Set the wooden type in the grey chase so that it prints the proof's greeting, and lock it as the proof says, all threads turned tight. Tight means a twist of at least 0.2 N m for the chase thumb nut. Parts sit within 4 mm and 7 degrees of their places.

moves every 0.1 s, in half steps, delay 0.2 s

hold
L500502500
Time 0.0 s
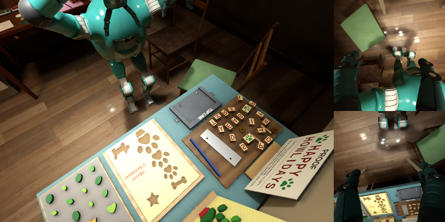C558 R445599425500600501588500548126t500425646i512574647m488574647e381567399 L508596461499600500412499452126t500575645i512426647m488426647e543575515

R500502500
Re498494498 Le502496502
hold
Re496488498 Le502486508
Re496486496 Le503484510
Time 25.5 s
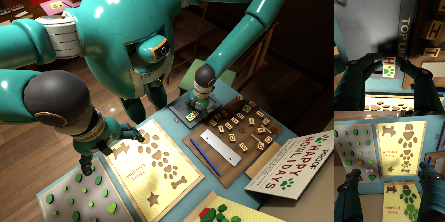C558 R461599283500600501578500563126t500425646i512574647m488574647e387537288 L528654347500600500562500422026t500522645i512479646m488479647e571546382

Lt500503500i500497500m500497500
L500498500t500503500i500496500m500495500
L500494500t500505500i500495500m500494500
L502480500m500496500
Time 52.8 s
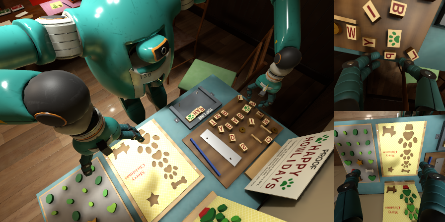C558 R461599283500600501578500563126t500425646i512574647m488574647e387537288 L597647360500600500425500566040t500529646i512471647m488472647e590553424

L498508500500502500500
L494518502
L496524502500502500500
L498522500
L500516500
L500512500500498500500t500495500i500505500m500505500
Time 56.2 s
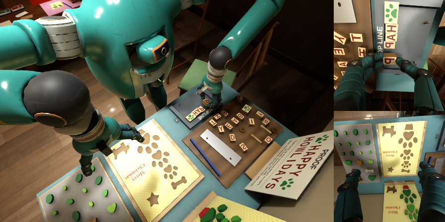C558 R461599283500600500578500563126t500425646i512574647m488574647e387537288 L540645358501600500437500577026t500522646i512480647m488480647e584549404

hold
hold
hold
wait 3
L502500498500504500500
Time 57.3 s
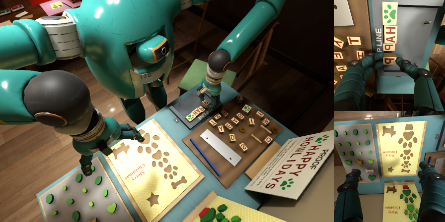C558 R461599283500600501578500563126t500425646i512574647m488574647e387537288 L540647357500600500439500580026t500522646i512480647m488480647e584551402

L500522500
L498522500
L500520500
L500512496
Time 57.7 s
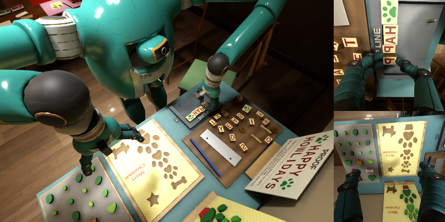C558 R461599283500600501578500563126t500425646i512574647m488574647e387537288 L540652357500600500440500580026t500522646i512480647m488480647e584554401

L498508494
hold
L498502498
L500502500
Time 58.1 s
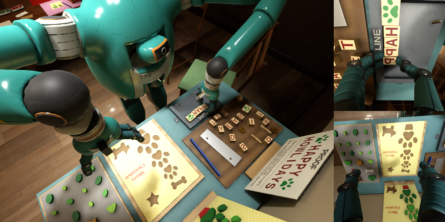C558 R461599283500600501578500563126t500425646i512574647m488574647e387537288 L539654356500600500440500580026t500522646i512480647m488480647e584556400

hold
hold
hold
L500500500500502500500t500496499i500502500m500502500
Lt500500501i500501500m500501500
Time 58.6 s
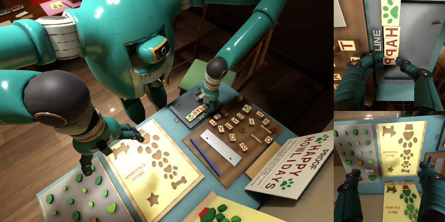C558 R461599283500600501578500563126t500425646i512574647m488574647e387537288 L539654356500600500440500580026t500522646i512480647m488480647e584556399

Lt500502500i500499500m500499500
Lt500503500i500497500m500497500
L500498500t500504499i500496499m500496499
L500494500t500505500i500494500m500494500
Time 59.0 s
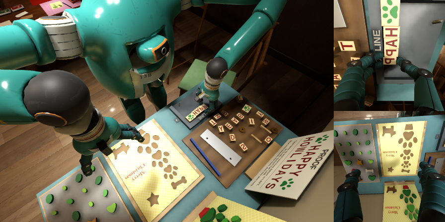C558 R461599283500600501578500563126t500425646i512574647m488574647e387537288 L539654356500600500440500580029t500525646i512478647m488478647e584556400

L500480500t500504500i500495500
L502466498500502500500t500502500
L505462490500506500500
L513466473500512500500m500499500
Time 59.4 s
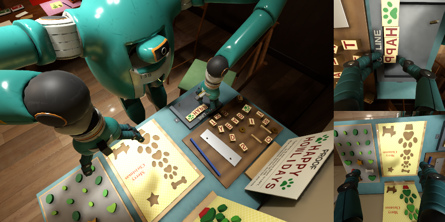C558 R461599283500600501578500563126t500425646i512574647m488574647e387537288 L539651356500600500440500580039t500529646i512473647m488473647e584555400

L527476447500526500500e489484487
L540484420500540500500e487494473
L547492403500548500500e484510461
L551502399500550500500e482524455
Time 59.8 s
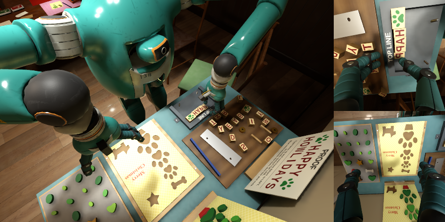C558 R461599283500600500578500563126t500425646i512574647m488574647e387537288 L544644348500600500453500588040t500529646i512472647m488472647e583550400

L542506420498540500500e484524461
L525512449498528498500
L511520477500514498500
L504512492
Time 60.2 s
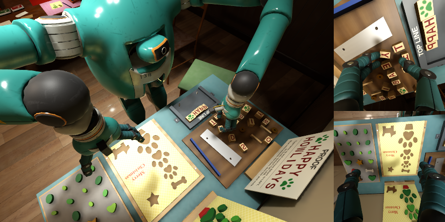C558 R461599283500600501578500563126t500425646i512574647m488574647e387537288 L553646328500600500485500599040t500529646i512472647m488472647e579555390

L502508500
L500504502
hold
hold
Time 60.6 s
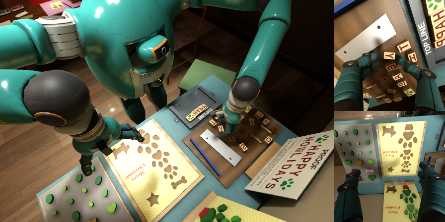C558 R461599283500600500578500563126t500425646i512574647m488574647e387537288 L554647327500600500487500599040t500529646i512472647m488472647e578557389

L500500500
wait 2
L502510500500502500500
L502518500
L502524500
L502522500
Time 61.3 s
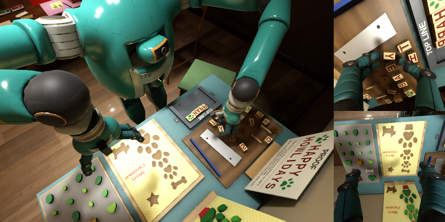C558 R461599283500600501578500563126t500425646i512574647m488574647e387537288 L554649327500600500487500599040t500529646i512472647m488472647e578558388

L500518500
L500510500
L498506500
L496504500t500495500i500504500m500505500
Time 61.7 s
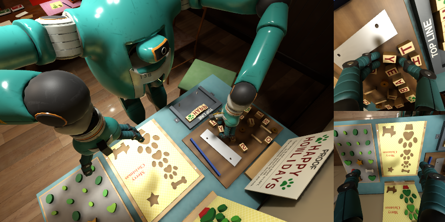C558 R461599283500600501578500563126t500425646i512574647m488574647e387537288 L554653327500600500487500599040t500529646i512472647m488472647e578560388

Lt500494500i500505500
Lt500494500i500505500m500505500
Lt500494500i500505500m500505500
Lt500494500i500505500m500505500
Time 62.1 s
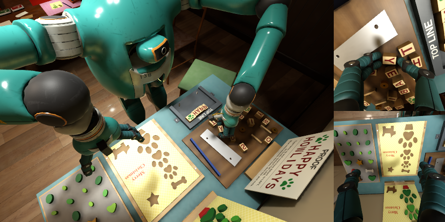C558 R461599283500600501578500563126t500425646i512574647m488574647e387537288 L554654327500600500487500599032t500525646i512476647m488476647e578560388

Lt500499500i500502500m500502500
Lt500496498i500503499m500503499
Lt500493497i500504498m500505498
Lm500504498
L500498500t500493498i500505499m500505499
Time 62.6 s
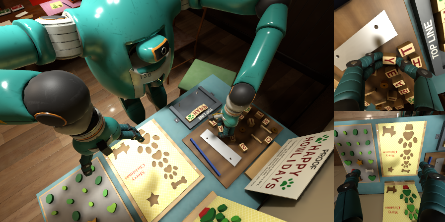C558 R461599283500600501578500563126t500425646i512574647m488574647e387537288 L554654327500600500487500599026t500522646i512478647m488478647e578560388

L500488500
L500476500
L500464500
L500460500500498500500
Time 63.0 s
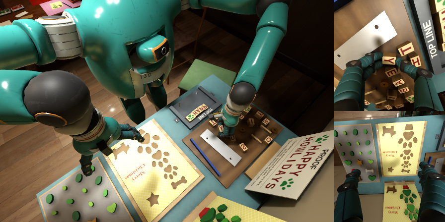C558 R461599283500600501578500563126t500425646i512574647m488574647e387537288 L554651327500600500487500599026t500521645i512478647m488478647e578559388

L500468502500490500500
L498480506500476500500
L497486514500452500500e503480510
L495488522500430500500e503476514
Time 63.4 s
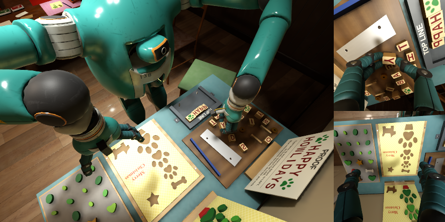C558 R461599283500600501578500563126t500425646i512574647m488574647e387537288 L553644328500600500479500598026t500521645i512478647m488478647e579555390

L491490528500412500500e505478516
L490492533500400500500e505480518
L490496535500394500500e505480518
L492494532500394500500e503478518
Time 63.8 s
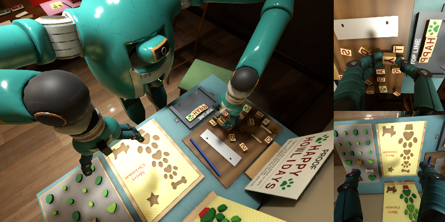C558 R461599283500600501578500563126t500425646i512574647m488574647e387537288 L552642334501600500425500567026t500521645i512478647m488478647e580550393

L490498535502394502500e505484516
L490498533502394502500e505484516
L492500532502394500500e505486516
L492500532500394500500e503486516
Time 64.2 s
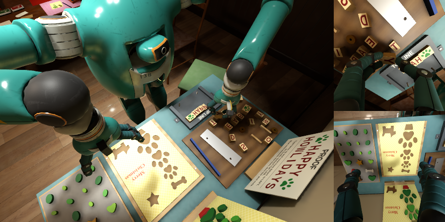C558 R461599283500600501578500563126t500425646i512574647m488574647e387537288 L550642341500600500400500494026t500521645i512478647m488478647e581546397

L490502533500394500500e503486516
L490504535502392500500e503488514
L490504533502394500500e503490514
L492506532502394500500e503492514
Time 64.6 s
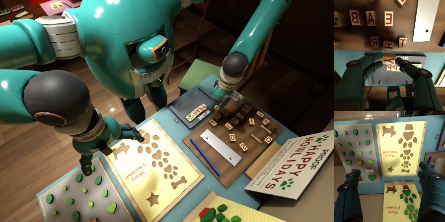C558 R461599283500600500578500563126t500425646i512574647m488574647e387537288 L548642348500600500435500424026t500521645i512478647m488478647e581543400

L492504532500394500500
L490506533500396500500
L492508532502398500500
L492508530502402500500e505498510
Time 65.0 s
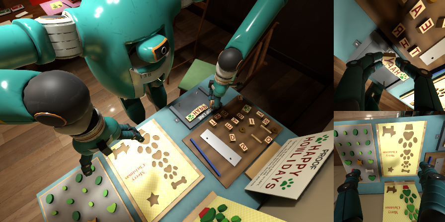C558 R461599283500600501578500563126t500425646i512574647m488574647e387536288 L546643355500600500508500400026t500521645i512478647m488478647e582542404

L493508522502426500500e502496506
L497508514500452500500
L498508506500476500500
L498512504
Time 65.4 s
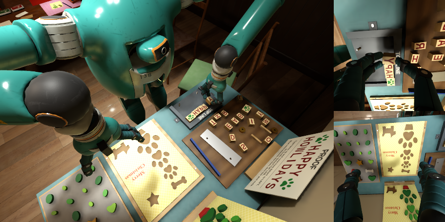C558 R461599283500600500578500563126t500425646i512574647m488574647e387537288 L544645360500600500560500420026t500521645i512478647m488478647e583542406

L500508500
L500504500500500500500
hold
hold
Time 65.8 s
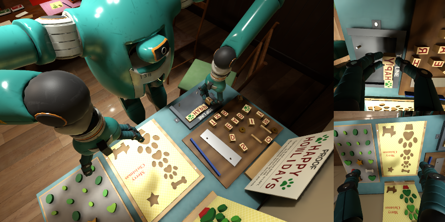C558 R461599283500600501578500563126t500425646i512574647m488574647e387537288 L544647361500600500563501422026t500521645i512478647m488478647e583543405

hold
Lt500494499i500506498m500506498
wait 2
L498508498500496500500
L498516496500494500500
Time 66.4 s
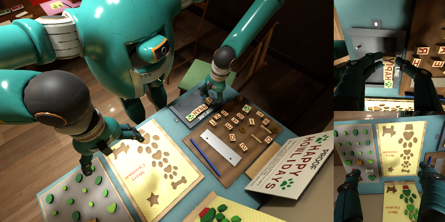C558 R461599283500600501578500563126t500425646i512574647m488574647e387537288 L544647361500600500563501422026t500522646i512479646m488479647e583544405

L498520498
L500522500
L500522500
L500518500
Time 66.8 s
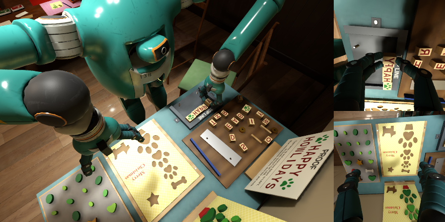C558 R461599283500600501578500563126t500425646i512574647m488574647e387537288 L544650360500600500565501424026t500522646i512479646m488479647e583547403

L498512496
L498506494
L498504494
L500504498
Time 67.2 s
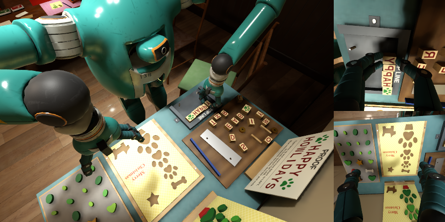C558 R461599283500600500578500563126t500425646i512574647m488574647e387537288 L544654360500600500565501424026t500522646i512479646m488479647e583549402

hold
hold
hold
Lt500497499i500502499m500503499
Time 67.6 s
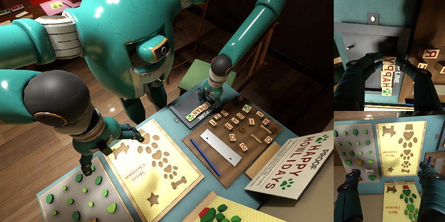C558 R461599283500600500578500563126t500425646i512574647m488574647e387537288 L543654359500600500565501424026t500522646i512479646m488479647e583549401

Lt500501500i500501500m500501500
Lt500502500i500499500m500499500
Lt500503500i500497500m500497500
L500498500t500503500i500496500m500496500
L500494500t500507500i500494500m500494500
L500480500t500505499i500496500m500496500
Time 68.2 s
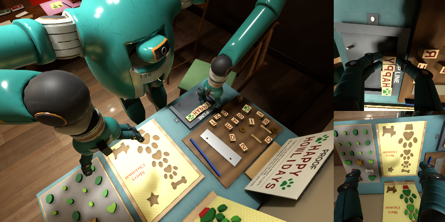C558 R461599283500600501578500563126t500425646i512574647m488574647e387537288 L544654359500600500565501424031t500524646i512477647m488477647e583549401

L502466500t500503499e497472510
L512464497
L528470495500498500500
L558476491500494500500
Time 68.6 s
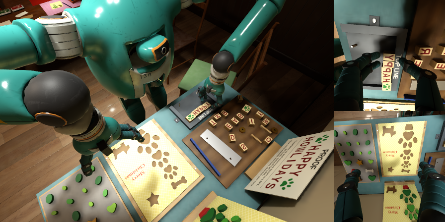C558 R461599283500600500578500563126t500425646i512574647m488574647e387537288 L545648359500600500565500424041t500530645i512472647m488472647e583544404

L585482488500492500500
L607490484500490500500
L617496484500488498500
L619500482500488498500
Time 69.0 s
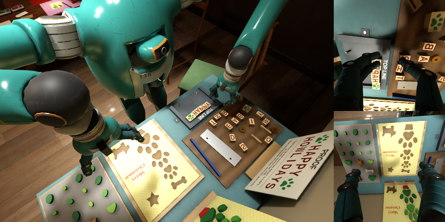C558 R461599283500600501578500563126t500425646i512574647m488574647e387537288 L558644357499600500568501427041t500530645i512472647m488472647e585543410

L613504482500490500500
L587510487500492500500e504514500
L554514493500494498500
L526514495
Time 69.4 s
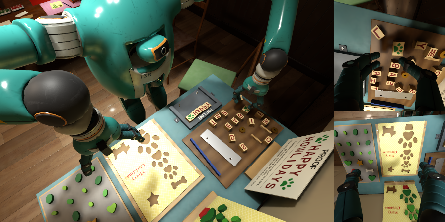C558 R461599283500600501578500563126t500425646i512574647m488574647e387537288 L583644354499600500574501433041t500530645i512472647m488472647e587547416

L508512500
L500508500
hold
L498502500
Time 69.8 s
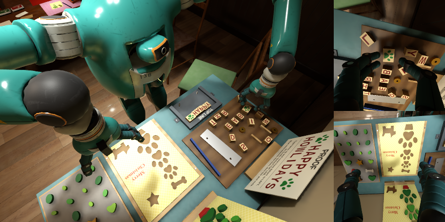C558 R461599283500600500578500563126t500425646i512574647m488574647e387537288 L588647353500600500575500434041t500530645i512472647m488472647e587548415

hold
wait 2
L498510502500502500500
L496518502
L496522502
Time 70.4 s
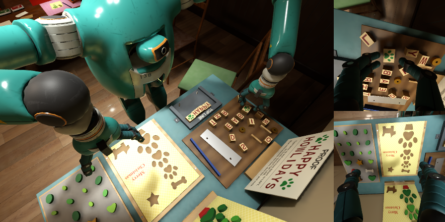C558 R461599283500600500578500563126t500425646i512574647m488574647e387537288 L588648353500600500575500434041t500530645i512472647m488472647e587549415

L500522500
L500518500
L500512500t500496500i500504500m500505500
L502506498t500495500i500505500
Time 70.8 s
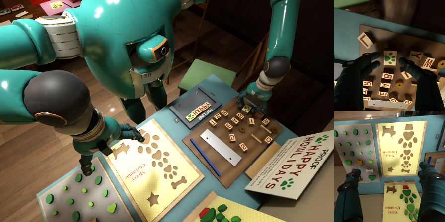C558 R461599283500600501578500563126t500425646i512574647m488574647e387537288 L588652353500600500575500433041t500530645i512472647m488472647e588552413

Lt500495500i500505500m500505500
Lt500495500i500505500m500506500
Lt500495500i500505500m500505500
Lt500495500i500505500m500506500
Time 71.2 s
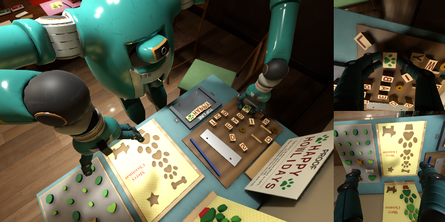C558 R461599283500600501578500563126t500425646i512574647m488574647e387537288 L588654353500600500575500433031t500525645i512477647m488477647e588552413

Lt500499499i500501499m500502499
Lt500495498i500503498m500504498
Lt500494498i500504499m500505498
L500498500
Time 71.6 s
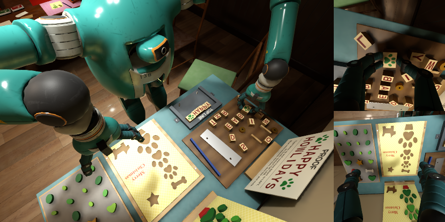C558 R461599283500600500578500563126t500425646i512574647m488574647e387537288 L588654353500600500575500433027t500524646i512479647m488479647e588552413

L500488500m500504499
L500476500
L500466500i500504499
L498460502
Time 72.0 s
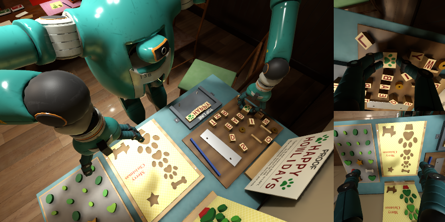C558 R461599283500600501578500563126t500425646i512574647m488574647e387537288 L588652353500600500575500433026t500523645i512479647m488480647e588552414

L490464505500502500500
L476470507
L451478515500506502500
L427486522500510502500
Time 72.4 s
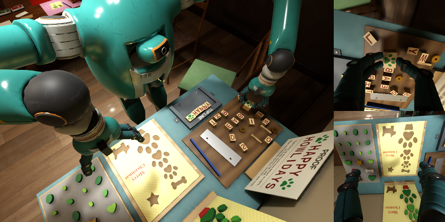C558 R461599283500600501578500563126t500425646i512574647m488574647e387537288 L586644354500600500574500433026t500523645i512479647m488480647e587547416

L409496529500512500500e494478502
L398500533500512500500e492478492
L396506533502512500500
L403510531502510502500
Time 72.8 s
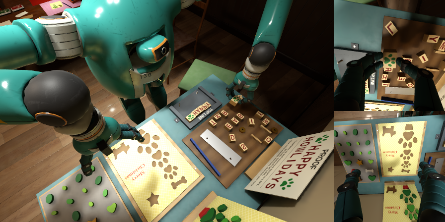C558 R461599283500600501578500563126t500425646i512574647m488574647e387537288 L566642360500600500568500427026t500523645i512479647m488480647e586542418

L425514526500508502500
L453516516500506502500
L476516507
L492514502
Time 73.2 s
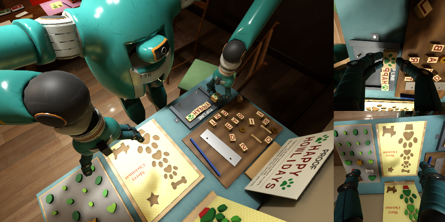C558 R461599283500600501578500563126t500425646i512574647m488574647e387537288 L551644365500600500564500423026t500523645i512479647m488480647e585542414

L500510500
hold
hold
hold
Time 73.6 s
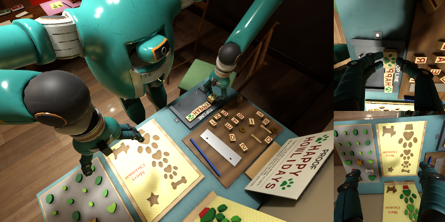C558 R461599283500600500578500563126t500425646i512574647m488574647e387537288 L549647365499600501563501423026t500523645i512479647m488480647e586544412

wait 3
L502506500500502498500
L502512500
L500516502500502500500
L500516500
L500514500
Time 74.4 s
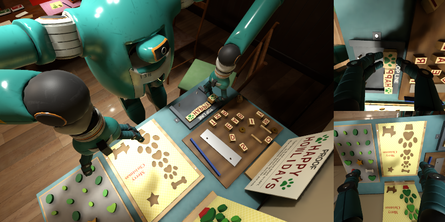C558 R461599283500600500578500563126t500425646i512574647m488574647e387537288 L549648365500600501563500422026t500523645i512479647m488480647e586545412

hold
L498502496e498496494
L498500494e495496490
L498502494e500498494
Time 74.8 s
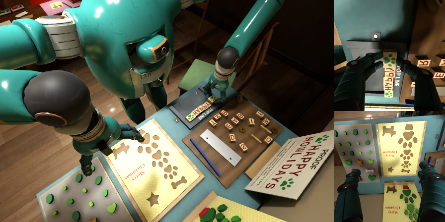C558 R461599283500600501578500563126t500425646i512574647m488574647e387537288 L549651365500600500562500422026t500523645i512479647m488480647e586546410

L500504498e500502496
L500506500
L500508500
L500512500
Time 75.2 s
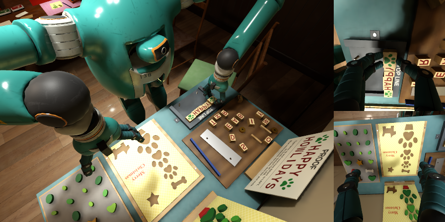C558 R461599283500600501578500563126t500425646i512574647m488574647e387537288 L549651365500600501562501422026t500523645i512479647m488480647e585546409

L500510500
L500508500
L500506502
hold
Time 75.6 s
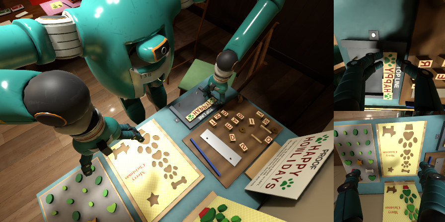C558 R461599283500600501578500563126t500425646i512574647m488574647e387537288 L549654364500600500562500422026t500523645i512479647m488480647e585548408

hold
L500500500
hold
Lt500496499i500503499m500503499
Lt500499500i500501500m500501500
L500500500500502500500t500501500i500499500m500499500
Lt500502500i500498500m500498500
